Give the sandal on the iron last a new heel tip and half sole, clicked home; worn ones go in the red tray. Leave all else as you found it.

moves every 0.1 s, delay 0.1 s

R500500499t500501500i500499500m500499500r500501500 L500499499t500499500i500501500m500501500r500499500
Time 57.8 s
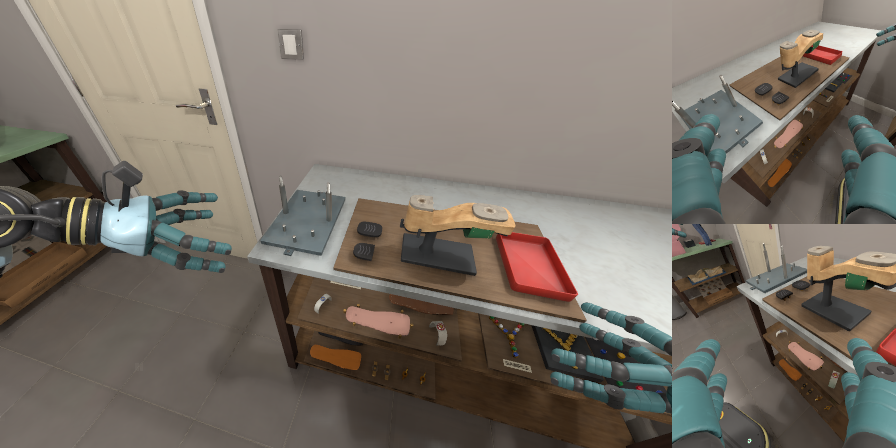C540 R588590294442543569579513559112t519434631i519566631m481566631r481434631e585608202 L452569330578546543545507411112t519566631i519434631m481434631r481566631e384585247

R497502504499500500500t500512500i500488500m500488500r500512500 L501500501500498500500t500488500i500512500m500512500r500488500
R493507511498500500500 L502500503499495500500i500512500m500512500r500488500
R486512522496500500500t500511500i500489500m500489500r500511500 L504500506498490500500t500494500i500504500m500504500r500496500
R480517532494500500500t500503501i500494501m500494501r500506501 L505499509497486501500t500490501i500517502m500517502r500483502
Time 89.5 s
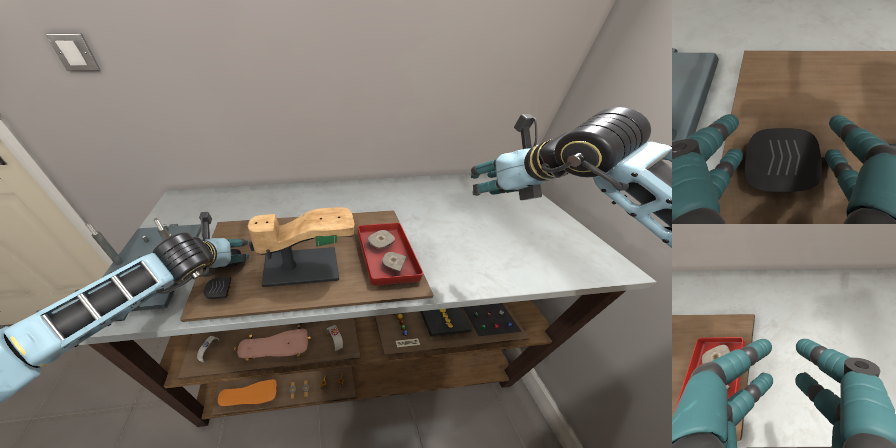C540 R582572371492569572599500511021t519481631i519519631m481519631r481481631e622562269 L429622369491568573599501511072t519544631i519456631m481455631r481545631e392582264

Lt500490500i500511500m500499500r500501500
Lt500494499i500511499m500513499r500486499
Lt500483496i500528493m500533494r500467494
Lt500474491i500541483m500551483r500449483
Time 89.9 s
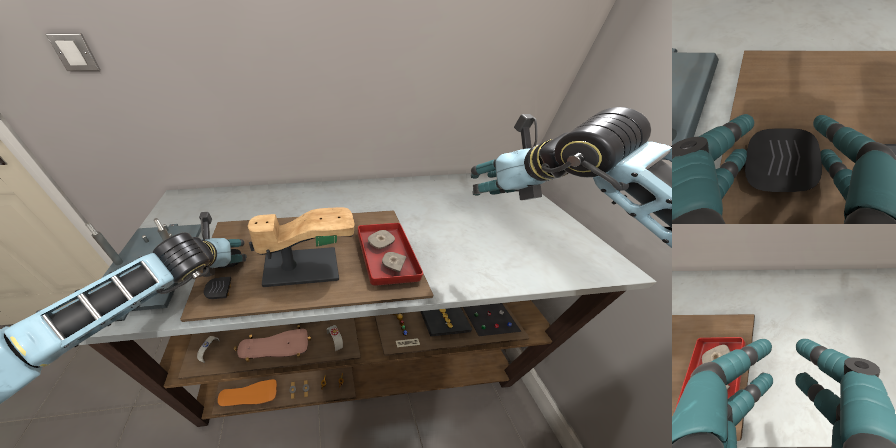C540 R582572371492569572599500511021t519481631i519519631m481519631r481481631e622562269 L429622369492568573599501511040t519530630i519473630m481458631r481542631e392582264

Lt500474491i500539481m500554479r500446479
Lt500511504i500482505m500511500r500490500
Lt500520507m500512500r500489500
Lm500514499r500486499
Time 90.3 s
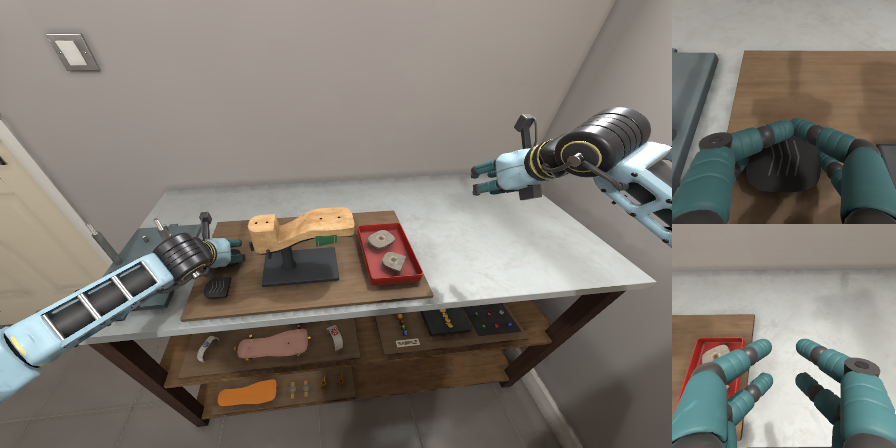C540 R582572371492569572599500511021t519481631i519519631m481519631r481481631e622562269 L429622369492568573599501511012t519519629i519491625m481458631r481541631e392582264

Lm500518499r500483499
Lm500520498r500481498
Lm500522498r500479498
Lm500524497r500477497
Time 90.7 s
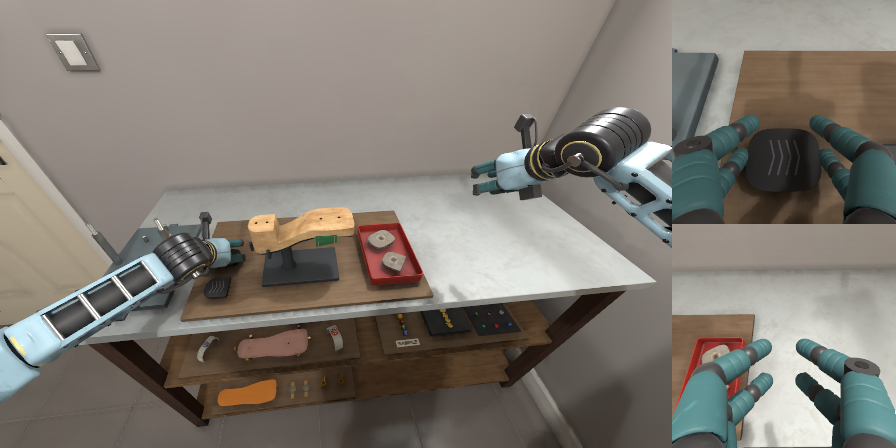C540 R582572371492569572599500511021t519481631i519519631m481519631r481481631e622562269 L429622369492568573599501511045t519531631i519470631m481459632r481541632e392582264

Lm500526497r500475497
Lm500527496r500474496
Lm500529495r500472495
Lm500531495r500470495
Lm500533494r500468494
L500495499m500534493r500467493
L500487499500500499500m500536492r500465492
L500475497m500537491r500463491
L500463495m500539490r500462490
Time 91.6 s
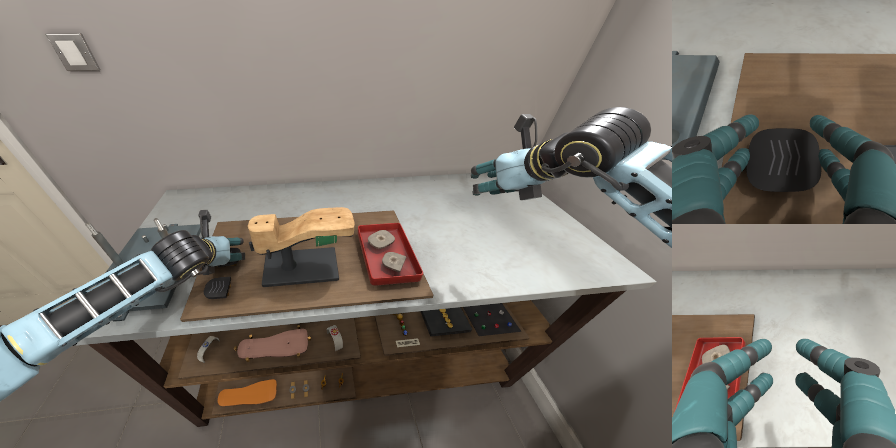C540 R582572371492569572599500511021t519481631i519519631m481519631r481481631e622562269 L429619368492568573599500511045t519531631i519470631m481459632r481541632e391580264

L500452492m500540489r500460489
L500444490m500542488r500459488
L501439489m500543487r500457487
L502436488m500544486r500456486
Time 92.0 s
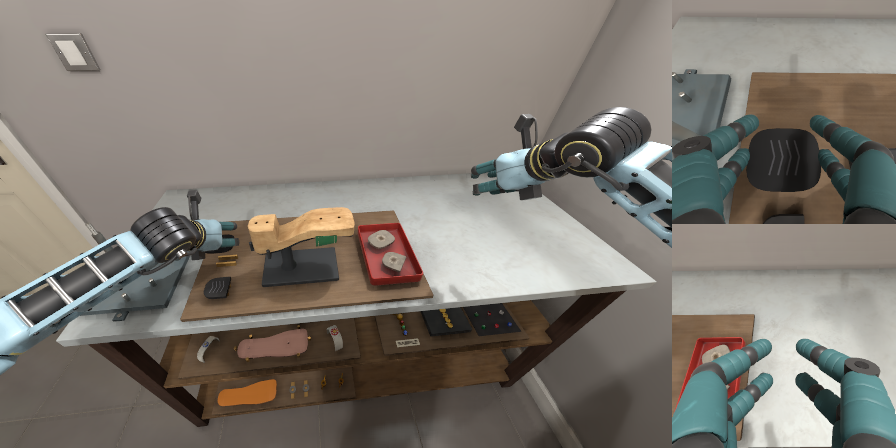C540 R582572371492569572599500511021t519481631i519519631m481519631r481481631e622562269 L429602366492568573599500511045t519531631i519469631m481459632r481540631e389575264

L507436487m500546485r500455486
L515439487r500454485
L528447487m500547485r500453485
L542460487m500548484r500452484
